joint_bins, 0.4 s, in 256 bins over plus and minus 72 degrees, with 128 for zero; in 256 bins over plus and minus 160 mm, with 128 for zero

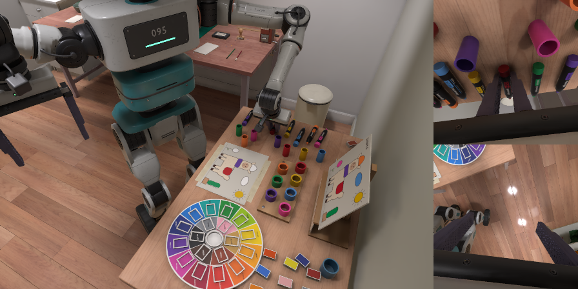R joints -2 114 21 115 -60 96 -149, 336 -381 337, 0 0 -100, 0 -100 0, 128. L joints 87 45 -121 105 -102 90 1, 350 345 19, -23 45 -86, -89 -45 0, 19. Torso joints 377. Base. Camera 912 -332 759, -59 41 -70, 59 81 -2

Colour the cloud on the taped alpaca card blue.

128 128 128 128 128 128 128 255 128 128 128 128 128 129 128 76 128 128 128 128
